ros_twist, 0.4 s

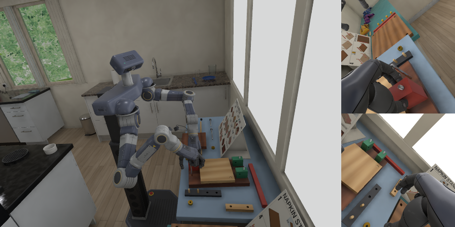R 413 -361 242, 0 0 -100, 98 17 0, 71, tips 15 3 124, 24 90 125, 7 89 125, -10 40 66, -21 39 60. L 400 -151 115, 0 0 -100, -6 100 0, 30, tips 15 -23 124, 24 -68 126, 6 -68 125, -10 -43 56, -22 -42 51. Base. Camera 502 -1082 887, -19 88 -43, 98 15 -13

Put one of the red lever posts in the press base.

right_twist: {linear: {x: 0.000, y: 0.000, z: 0.000}, angular: {x: 0.00, y: 0.00, z: 0.00}}
right_gripper: {position: 0.072}
right_thumb: {thumb_x: 0.000, thumb_y: 0.000, thumb_z: 0.000}
right_index: {index_x: 0.000, index_y: 0.000, index_z: 0.000}
right_middle: {middle_x: 0.000, middle_y: 0.000, middle_z: 0.000}
right_ring: {ring_x: 0.000, ring_y: 0.000, ring_z: 0.000}
right_little: {little_x: 0.000, little_y: 0.000, little_z: 0.000}
left_twist: {linear: {x: 0.000, y: 0.000, z: 0.000}, angular: {x: 0.00, y: 0.00, z: 0.00}}
left_gripper: {position: 0.041}
left_thumb: {thumb_x: -0.001, thumb_y: 0.022, thumb_z: 0.001}
left_index: {index_x: 0.000, index_y: -0.021, index_z: 0.001}
left_middle: {middle_x: 0.000, middle_y: -0.020, middle_z: 0.001}
left_ring: {ring_x: 0.000, ring_y: 0.003, ring_z: 0.005}
left_little: {little_x: 0.000, little_y: 0.000, little_z: 0.000}
cmd_vel: {linear: {x: 0.000, y: 0.000}, angular: {z: 0.000}}
